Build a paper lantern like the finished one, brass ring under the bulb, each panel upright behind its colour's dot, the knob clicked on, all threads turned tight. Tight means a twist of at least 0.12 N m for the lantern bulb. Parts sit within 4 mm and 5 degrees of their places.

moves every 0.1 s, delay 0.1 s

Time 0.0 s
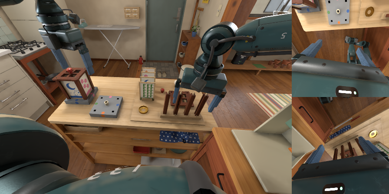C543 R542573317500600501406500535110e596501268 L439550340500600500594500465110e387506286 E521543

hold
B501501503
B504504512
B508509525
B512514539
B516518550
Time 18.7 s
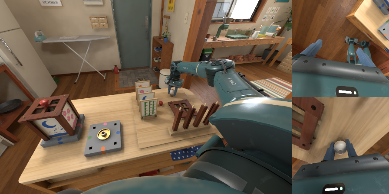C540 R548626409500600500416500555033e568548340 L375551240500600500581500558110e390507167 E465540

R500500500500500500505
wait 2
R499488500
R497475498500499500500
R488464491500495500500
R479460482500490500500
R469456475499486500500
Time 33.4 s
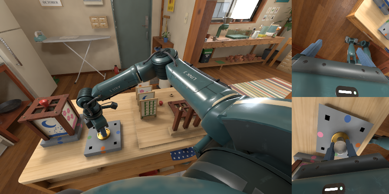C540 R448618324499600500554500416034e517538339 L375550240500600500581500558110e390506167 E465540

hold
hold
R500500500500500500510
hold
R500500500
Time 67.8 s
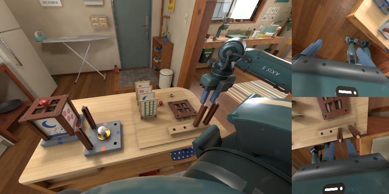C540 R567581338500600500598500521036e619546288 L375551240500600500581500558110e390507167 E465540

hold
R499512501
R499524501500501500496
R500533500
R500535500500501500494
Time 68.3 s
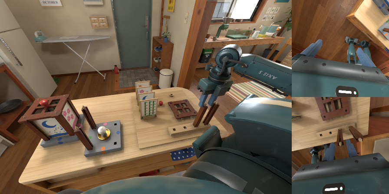C540 R567590339500600500598500520032e620545286 L375551240500600500581500558110e390506167 E465540

R500532499e501501496
R500525499
R500513500
hold
R500500500
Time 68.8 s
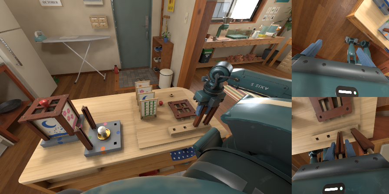C540 R567600338500600500598500520030e620545285 L375550240500600500581500558110e390506167 E465540

R500500500500500500485
hold
hold
hold
hold
R500500500500500500493
R500500500500500500504
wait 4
R500488500
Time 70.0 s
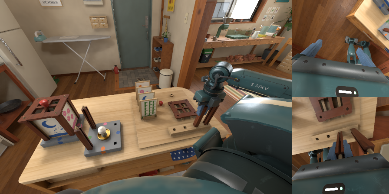C540 R567600338500600500598500520020e620545285 L375550240500600500581500558110e390506167 E465540

R499474500
R496462499500498500500
R490457498500496500500e497502512
R476464494500491500500e493501523
R461476490500485500500
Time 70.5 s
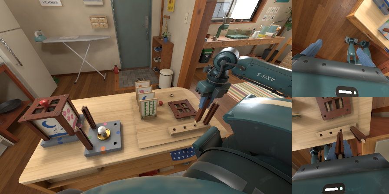C540 R564585338500600501597500524020e618546290 L375551240500600500581500558110e390507167 E465540

R447490486500479500500
R439498485499475500500
R436502485499473501500
R435503486500473501500
R434503486500473501500
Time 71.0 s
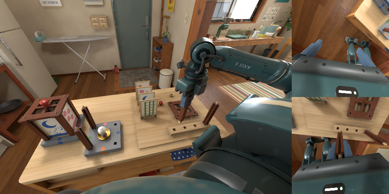C540 R535580330500600500579500561020e604540316 L375551240500600500581500558110e390507167 E465540

R434503486500472501500e441488552
R434503486500472501500e437486545
R434504486500472501500
R435505486500472501500
R435506486500471501500
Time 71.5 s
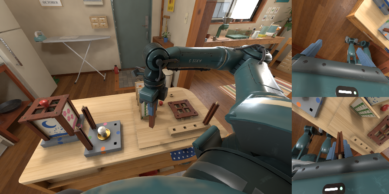C540 R500582323500600501539499592020e570534339 L375551240500600500581500558110e390506167 E465540

R436510486500470501500
R438515486500471501500
R446519487500474501500e442504502
R457520490500478501500e456506499
R473518494500485501500
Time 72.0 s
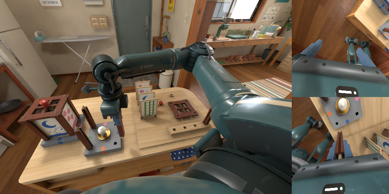C540 R472588315500600501494500600020e542535343 L375551240500600500581500558110e390506167 E465540

R486516498500492501500
R495510500
R498504501
R500501500500500500500
R500500500
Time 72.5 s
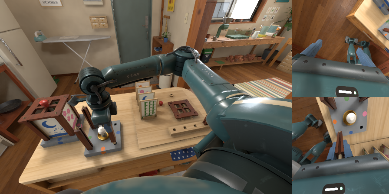C540 R464594314499600501479499598020e534538343 L375551240500600500581500558110e390507167 E465540

hold
R500502500500500499500
R500504500
R500506500500500499500
R500506500
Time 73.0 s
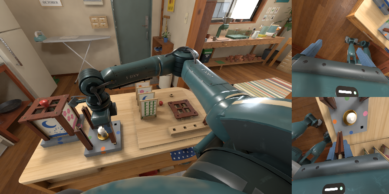C540 R464596314500600501479500598020e533539343 L375551240500600500581500558110e390507167 E465540

R501506500
R500505500
R500505500
R500505500
R500506500
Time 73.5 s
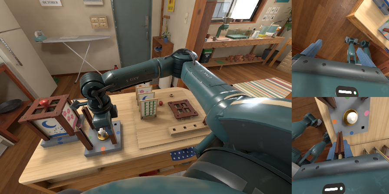C540 R464599314501600501479500598020e533540343 L375551240500600500581500558110e390507167 E465540

R500505500
R500505500
R500505500
R500504500
hold
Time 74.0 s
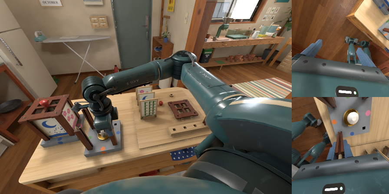C540 R464601314501600501479500598020e533542343 L375551240500600500581500558110e390507167 E465540

hold
R500501500500500500512
hold
hold
hold
R500493500
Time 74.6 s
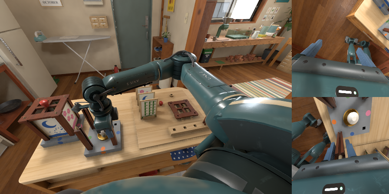C540 R464601314501600501479500598032e533542343 L375551240500600500581500558110e390507167 E465540

R500482500
R500467501
R500452500
R502443501
R505442501
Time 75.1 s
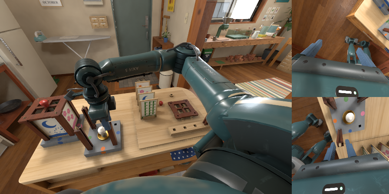C540 R465582314500600501479499598032e534533342 L375551240500600500581500558110e390507167 E465540

R515451504
R529464508
R545479511500500500503e546492500
R557491514e559500498
R563499515500500499504e567507494
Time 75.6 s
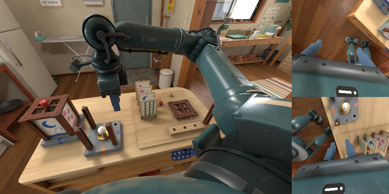C540 R483565318500600501479499598032e552526342 L375551240500600500581500558110e390507167 E465540

R565503516
R565504515499500500505
R565505515
R566506516500500499505
R566506516500500499500
